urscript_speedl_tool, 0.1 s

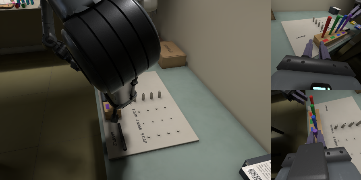R -93 488 634, -20 58 79, 97 0 25, 13. L -206 530 874, 86 34 -38, -40 0 -92, 25. Base. Camera 1409, 0 60 80, 100 0 0

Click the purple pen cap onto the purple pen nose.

speedl(in_tool([0.000, 0.000, 0.000, 0.00, 0.00, 0.00]), a=5) # right
rq_move(186) # right
speedl(in_tool([0.000, 0.000, 0.000, 0.00, 0.00, 0.00]), a=5) # left
rq_move(188) # left
set_base([0.000, 0.000, 0.00])
